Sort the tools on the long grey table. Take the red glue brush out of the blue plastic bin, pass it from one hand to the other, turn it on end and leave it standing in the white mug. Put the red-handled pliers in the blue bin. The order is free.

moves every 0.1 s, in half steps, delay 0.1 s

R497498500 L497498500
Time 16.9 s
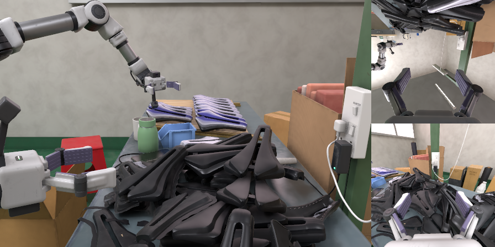C516 R470545357584507554554498416096e394472303 L485545527545507411589495545096e413479564

L498500501502502499500
L499502506508504497500
L501506512515510493500
L502510516524516492500
L505516519530520490500
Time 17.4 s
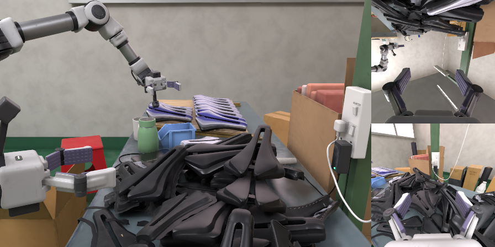C516 R470545357584507554554498416096e394472303 L485546528543510410590491542096e413480563

L506518521531522488500
L507518522533522487500
L505516524533522487500
L505518524536522488500
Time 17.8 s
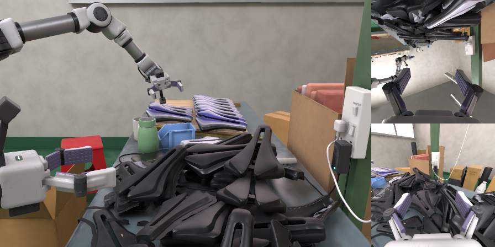C516 R470545357584507554554498416096e394472303 L487550532531525408594478526096e416481561

L505518524536524488460
L507518522534524489460
L505518524533522487460
L505518524533522487460
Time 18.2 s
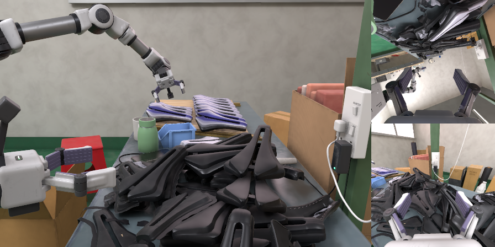C516 R470545357584507554554498416096e394472303 L488553537520544412594466505082e419483558

L505516524533522487464
L505516524534522489500
L507518525536522488500
L507518525536522488500
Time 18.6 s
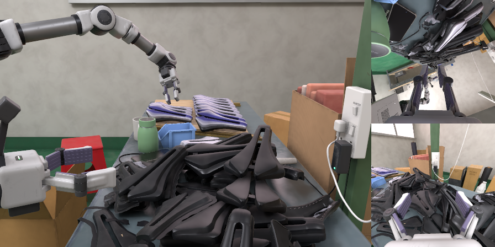C516 R470545357584507554554498416096e394472303 L490557541512560421590460483023e422484555

L507518525533524487500
L507516525533524487500
L507518525533522487500
L507516525536522488500
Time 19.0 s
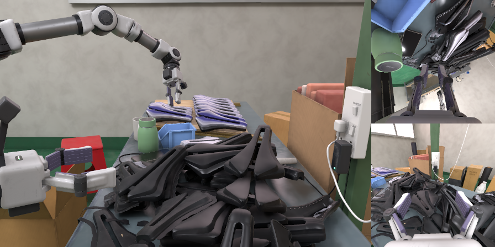C516 R470545357584507554554498416096e394472303 L492561546506576435582459461023e424484552

L505516526536522488500
L507516525536522488500
L507516525533522487500
L507516525533524487500
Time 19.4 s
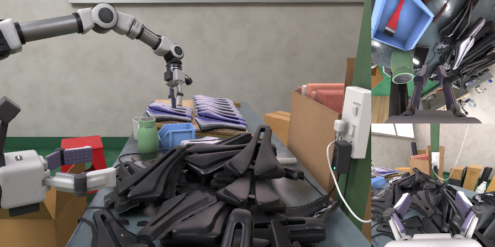C516 R470545357584507554554498416096e394472303 L494564551505588453572464440023e425482549

L508516527533524487500
L508516527536524488500
L508516527536522488500
L507516525536522488500
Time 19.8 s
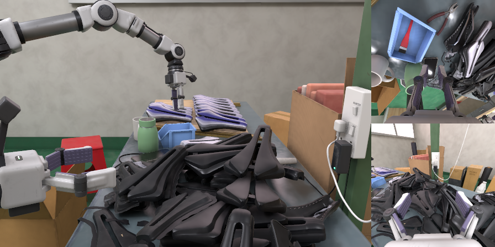C516 R470545357584507554554498416096e394472303 L496568556507596471558473423023e426480547

L508514527535522486500
L508514527535524486500
L508514527533522487500
L508516527534522489500
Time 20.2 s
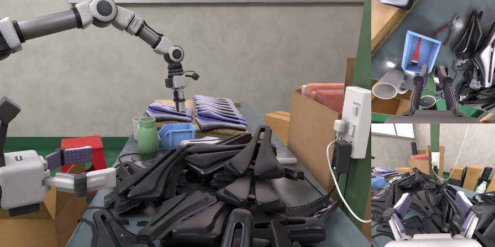C516 R470545357584507554554498416096e394472303 L498571561512599492544487411023e426476545

L508514527534522489500
L508516527535522486500
L508516527533522487500
L508528524529520488500
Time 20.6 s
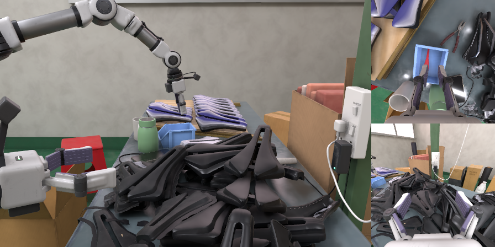C516 R470545357584507554554498416096e394472303 L500574566520597511530505405023e426475543

L510542520524516492500
L509560515514510495500
L506570511508504497500
L503564508
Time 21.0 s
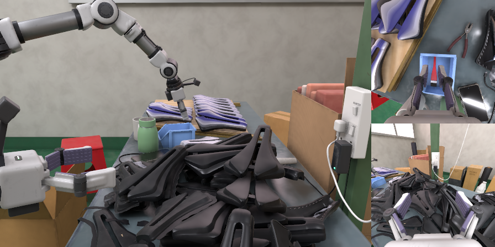C516 R470545357584507554554498416096e394472303 L502582570528593524520518404023e429480542

L500546503
L498524501
hold
hold
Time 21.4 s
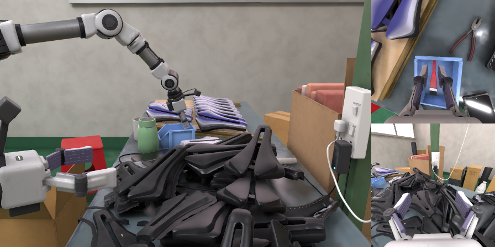C516 R470545357584507554554498416096e394472303 L503592571529593524520519404023e431488541

hold
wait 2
L494496499
hold
hold
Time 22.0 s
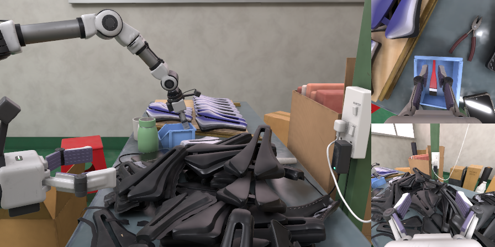C516 R470545357584507554554498416096e394472303 L503592571529593524520519404023e431488541

hold
L496504501
L495512504
L495526506
L495534509
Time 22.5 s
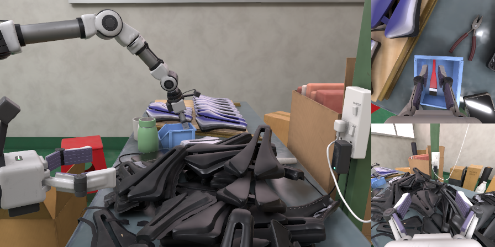C516 R470545357584507554554498416096e394472303 L502593571529593524520519404023e431489541

L495540506
L495538504
L496536501
L497532500
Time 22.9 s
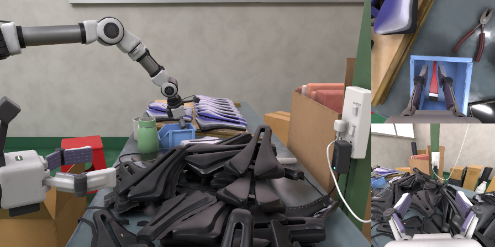C516 R470545357584507554554498416096e394472303 L502600573529593524520519404023e432495540

L499522498
L497516500
hold
hold
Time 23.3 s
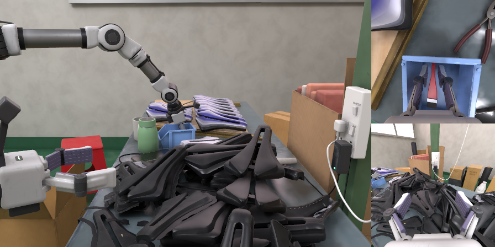C516 R470545357584507554554498416096e394472303 L502605573529593524520519404023e433500540

hold
L496498498500500500477
hold
L497498500
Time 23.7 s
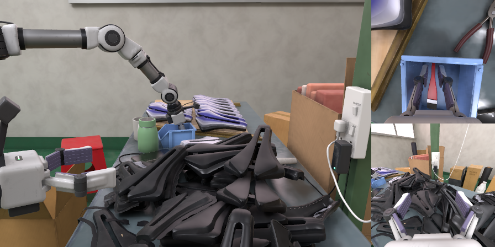C516 R470545357584507554554498416096e394472303 L502606573529593524520519404017e433500540

hold
hold
hold
R500496507496496498460 L496490498
R503494518492492493460 L494478499
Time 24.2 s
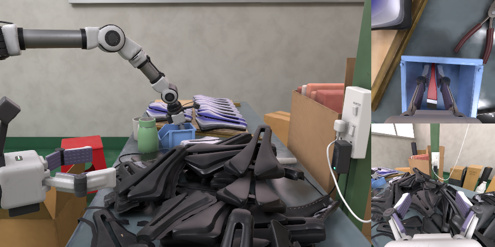C516 R470545357584507554554498416096e394472303 L502606573529593524520519404014e433500540

R510492533484486489460 L494454499
R513490546478482484473 L493434500
R516486553474478482500 L494412499
R517486558473476481500 L493402498
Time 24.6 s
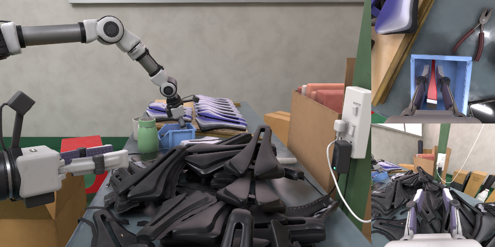C516 R472544363579508561561484422044e399469309 L501597573529592524520519404014e432493541

R518486557470476480500 L498402484497498500500
R518486557470476480500 L503412465493496498500
R518486557471476479500 L513428435487494493500
R518486557473476481500 L519444410483492488500
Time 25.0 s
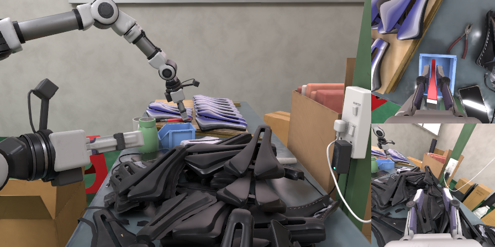C516 R476541374570511571569462438044e408464320 L502580569530593523522516404014e428478542

R518486557473476481500 L524454393479490486500
R518486557470476480500 L525458385478490484500
R518486557470476480500 L524458383476492488500
R518486557470476480500 L521460383474492492500
